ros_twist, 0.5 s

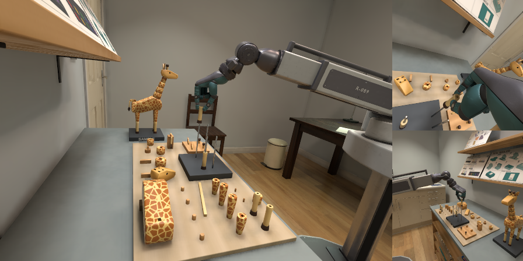R 749 38 233, 7 7 -99, 94 -33 5, 0, tips 15 36 121, 16 63 122, 7 33 76, -8 29 69, -17 31 61. Camera 732 745 354, 4 -96 -28, -99 -7 10

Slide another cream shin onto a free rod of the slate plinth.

twist: {linear: {x: -0.001, y: -0.001, z: -0.018}, angular: {x: 0.00, y: 0.01, z: 0.00}}
gripper: {position: 0.000}
thumb: {thumb_x: 0.000, thumb_y: 0.000, thumb_z: 0.000}
index: {index_x: 0.000, index_y: 0.000, index_z: 0.000}
middle: {middle_x: 0.000, middle_y: 0.000, middle_z: 0.000}
ring: {ring_x: 0.000, ring_y: 0.000, ring_z: 0.000}
little: {little_x: 0.000, little_y: 0.000, little_z: 0.000}
